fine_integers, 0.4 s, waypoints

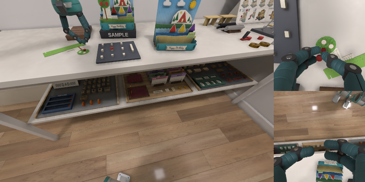R 436 -215 275, 0 0 -100, -48 88 0, 17, tips 0 -18 129, 12 16 131, -12 16 131. L 521 393 54, 1 -1 -100, -50 87 -1, 3, tips 0 11 145, 12 -5 145, -12 -12 147. Base. Head 18 50. Camera 181 24 219, 61 20 -77, 31 -95 0
43560,-21527,27505,7719,-30440,61,1654,0,-1752,12926,1151,1605,13102,-1151,1618,13052,52075,39295,5399,-8132,30309,-114,297,0,1138,14543,1151,-536,14544,-1151,-1203,14712,0,0,0,3177,8741

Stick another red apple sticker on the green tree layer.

43565,-21531,27527,7719,-30441,64,1653,0,-1698,13011,1152,1654,13131,-1151,1599,13040,50558,40899,5088,670,31390,-22,0,0,685,14372,1151,-378,14437,-1152,-453,14412,7,3,0,3173,8738
